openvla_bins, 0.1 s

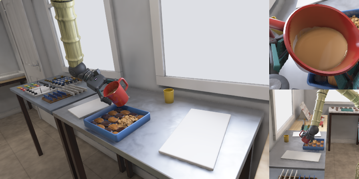R -97 25 850, 83 55 -4, -52 76 -38, 87. Base. Camera 391, -12 -94 -32

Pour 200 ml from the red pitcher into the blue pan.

128 128 128 132 129 125 175 128 128 128
